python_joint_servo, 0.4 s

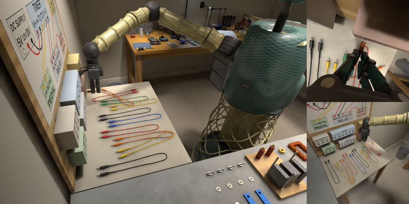R joints 130 56 33 80 -67 -70 37, 802 -605 91, 6 -4 -100, -45 -89 1, 10. Torso joints 573. Base. Camera 1171 255 676, -56 -57 -61, -73 69 3
arm.servo_j([2.268, 0.977, 0.576, 1.403, -1.177, -1.227, 0.650])
arm.gripper.move(0.010)
torso.move(0.573)
base.move(0.000, 0.000, 0.000)

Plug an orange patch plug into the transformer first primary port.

arm.servo_j([2.268, 0.977, 0.575, 1.402, -1.185, -1.211, 0.653])
arm.gripper.move(0.000)
